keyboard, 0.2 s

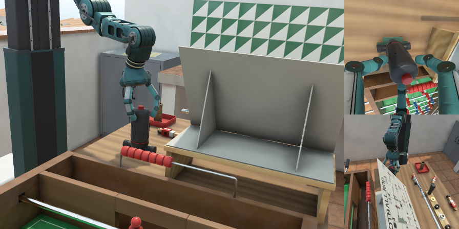R -82 345 1052, 18 95 -24, 58 -30 -76, 64, tips 0 -40 152, 35 20 153, -35 20 153. Camera 480, 2 31 95, 100 -6 0

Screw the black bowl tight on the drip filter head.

> a1 s1 q25 x1
